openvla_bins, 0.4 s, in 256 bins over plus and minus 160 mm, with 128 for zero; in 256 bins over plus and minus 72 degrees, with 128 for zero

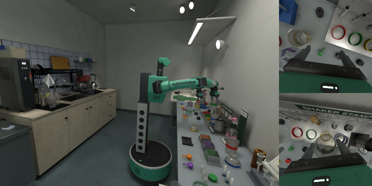R 885 101 1455, 17 96 20, 3 20 -98, 77. L 866 120 1774, 17 97 18, -12 20 -97, 102. Base. Camera 605, 4 -98 -20

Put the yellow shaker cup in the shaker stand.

128 128 128 128 128 128 157 128 128 128 128 128 128 237 127 204 128
